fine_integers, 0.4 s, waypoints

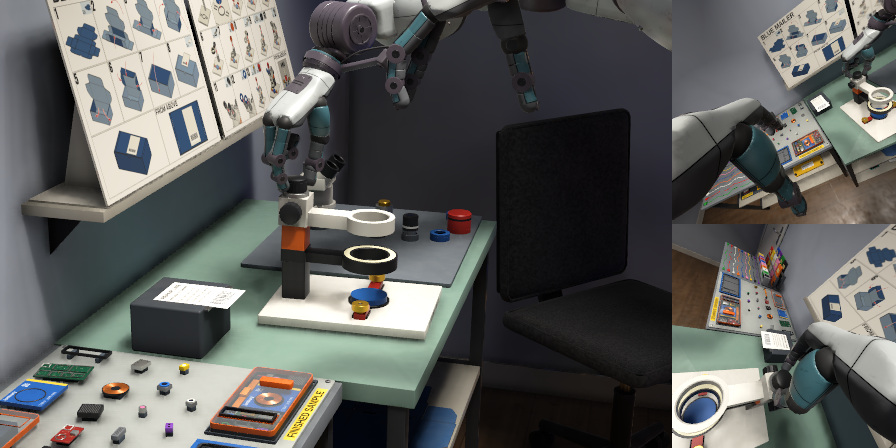R 863 77 213, 0 0 -100, 57 82 0, 20, tips 21 30 153, 23 85 154, 9 56 87. L 567 445 426, 0 0 -100, -100 0 0, 119, tips 22 14 152, 30 -130 154, 6 -130 154. Base. Camera 436 1715 662, 21 -93 -30, -98 -22 1
86285,7685,21340,9362,29976,25,1988,2075,3025,15305,2312,8546,15443,874,5558,8728,56666,44457,42643,-22200,22229,-49,11900,2155,1360,15192,2990,-12962,15359,581,-13014,15448,0,0,0

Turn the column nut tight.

86310,7680,21298,9370,29978,7,629,-48,4021,15320,4418,7611,15463,871,5554,8735,56692,44459,42618,-22202,22231,-44,11900,2155,1359,15193,2990,-12960,15360,581,-13012,15448,7,-1,1
